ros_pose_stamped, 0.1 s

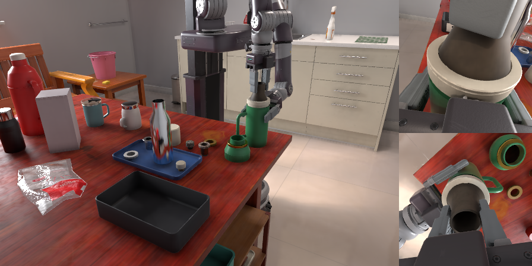R 360 -282 963, 0 1 -100, -28 -96 -1, 42. L 360 -299 862, 3 -98 -22, -100 -3 0, 87. Base. Camera 894 -1172 1252, -62 66 -41, 74 67 -3
right_pose: {position: {x: 0.3597, y: -0.2816, z: 0.9629}, orientation: {x: -0.990, y: 0.141, z: 0.003, w: 0.004}}
right_gripper: {position: 0.0415}
left_pose: {position: {x: 0.3598, y: -0.2989, z: 0.8624}, orientation: {x: 0.562, y: -0.541, z: 0.449, w: 0.437}}
left_gripper: {position: 0.0866}
base: {forward: 0.0000, left: 0.0000, turn_left: 0.000}

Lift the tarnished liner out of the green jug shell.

right_pose: {position: {x: 0.3578, y: -0.2816, z: 0.9799}, orientation: {x: -0.990, y: 0.141, z: 0.003, w: 0.005}}
right_gripper: {position: 0.0356}
left_pose: {position: {x: 0.3597, y: -0.2989, z: 0.8620}, orientation: {x: 0.561, y: -0.541, z: 0.450, w: 0.436}}
left_gripper: {position: 0.0730}
